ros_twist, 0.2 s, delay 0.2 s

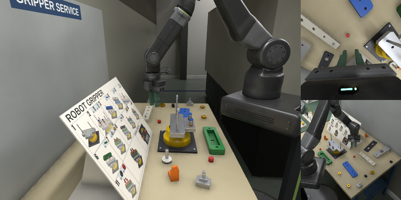R 381 342 899, -1 0 -100, -100 -7 1, 25. Base. Camera -294 848 1201, 77 -55 -32, -59 -81 -3

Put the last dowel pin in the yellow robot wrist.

twist: {linear: {x: 0.149, y: 0.001, z: -0.127}, angular: {x: 0.00, y: 0.00, z: 0.19}}
gripper: {position: 0.025}
cmd_vel: {linear: {x: 0.000, y: 0.000}, angular: {z: 0.00}}
